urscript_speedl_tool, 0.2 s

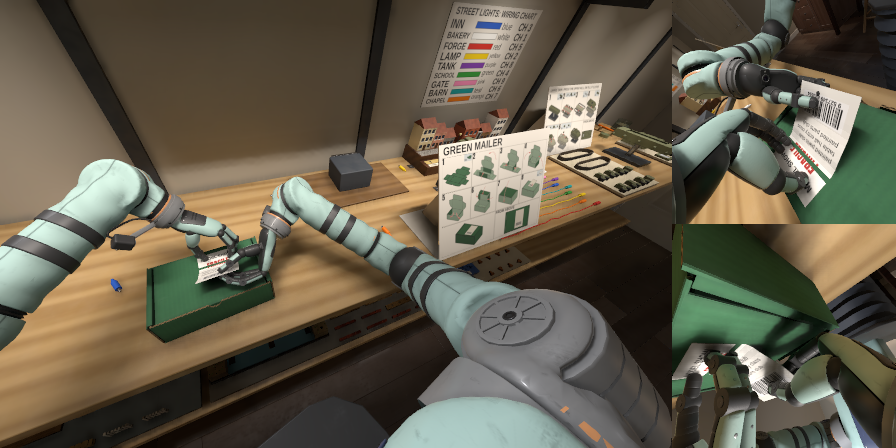R -182 410 258, -87 3 -49, 40 65 -65, 0, tips 13 32 104, 17 41 104, 4 43 106. L -222 429 314, 4 100 -8, -96 2 -30, 36, tips 13 -15 105, 17 -64 106, 4 -63 105. Base. Head -35 39. Camera 1365, 5 71 70, 100 -8 0

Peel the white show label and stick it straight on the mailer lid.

speedl(in_tool([0.006, -0.005, 0.002, 0.00, 0.00, 0.00]), a=5) # right
rq_move(254) # right
set_thumb([0.000, 0.000, 0.000]) # right
set_index([0.000, 0.000, 0.000]) # right
set_middle([0.000, 0.000, 0.000]) # right
speedl(in_tool([-0.012, -0.001, 0.001, 0.00, 0.00, 0.00]), a=5) # left
rq_move(140) # left
set_thumb([0.000, 0.000, 0.000]) # left
set_index([0.000, 0.000, 0.000]) # left
set_middle([0.000, 0.000, 0.000]) # left
set_base([0.000, 0.000, 0.00])
set_head([0.00, 0.00])
